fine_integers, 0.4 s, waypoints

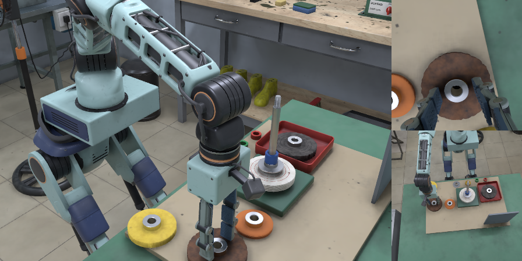R 606 -232 60, 0 0 -100, -1 -100 0, 50. Base. Camera 922 -691 630, -53 67 -53, 78 62 0
60589,-23215,5976,-31390,108,-73,4981,0,0,0

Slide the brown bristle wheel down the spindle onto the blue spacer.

60581,-23205,5694,-31389,116,-82,980,-4,-15,0
